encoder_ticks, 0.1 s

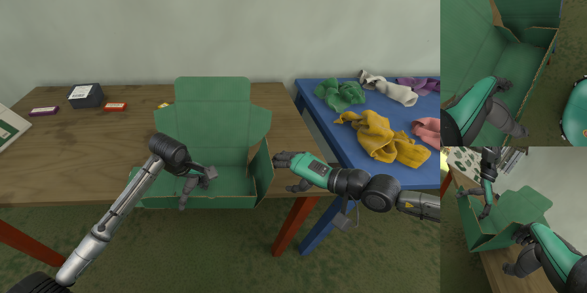R joints 48 80 -77 119 -107 -1 170, 448 -186 880, 37 31 -87, 61 62 49, 55, tips 15 12 124, 21 82 125, 4 82 125, -12 83 122, -27 84 109. L joints 26 14 -33 102 24 -94 5, 438 62 817, -29 16 -94, -79 51 34, 96, tips 15 9 123, 21 -105 124, 4 -106 126, -13 -107 122, -28 -104 102. Torso joints 280. Base. Head -2 40. Camera 120 -3 1337, 71 -3 -71, -3 -100 0
2591,2963,1176,3405,831,2039,3985,55,15,12,124,21,82,125,4,82,125,-12,83,122,-27,84,109,2349,2209,1675,3204,2323,980,2106,96,15,9,123,21,-105,124,4,-106,126,-13,-107,122,-28,-104,102,280,0,0,2048,2025,2502

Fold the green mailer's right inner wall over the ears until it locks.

2855,2947,936,3397,942,2075,3899,55,15,12,124,21,82,125,4,81,125,-12,83,122,-27,84,109,2356,2200,1671,3161,2331,971,2096,96,13,7,123,21,-105,124,5,-116,125,-13,-107,122,-28,-104,102,281,0,0,2048,2026,2502
